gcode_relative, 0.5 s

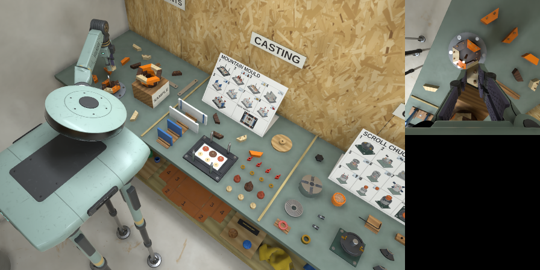R 573 510 175, 0 -2 -100, 82 57 -1, 22. Base. Camera -159 -649 1318, 49 33 -81, 62 -78 5

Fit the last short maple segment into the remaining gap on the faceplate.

G91 G1 X6.8 Y13.6 Z-63.1 A0.1 B0.1 C-3.1 S11.8
